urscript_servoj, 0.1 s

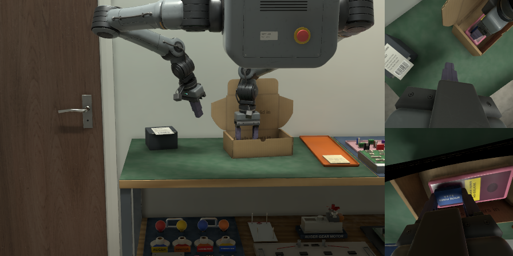R joints 69 -2 -104 60 -68 -11 144, 470 30 47, 0 0 -100, 15 -99 0, 59. L joints 82 64 -109 121 -43 -19 92, 433 225 173, 30 -30 -91, -71 -71 0, 0. Torso joints 766. Base. Camera -1670 285 610, 97 -2 -23, -2 -100 0
servoj([1.2084, -0.0324, -1.8193, 1.0477, -1.1874, -0.1990, 2.5069]) # right
rq_move(96) # right
servoj([1.4378, 1.1224, -1.9027, 2.1136, -0.7522, -0.3245, 1.6002]) # left
rq_move(255) # left
set_torso([0.766])
set_base([0.000, 0.000, 0.0000])

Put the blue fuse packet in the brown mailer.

servoj([1.2084, -0.0320, -1.8192, 1.0486, -1.1869, -0.1995, 2.5072]) # right
rq_move(58) # right
set_base([0.000, 0.000, -0.0003])
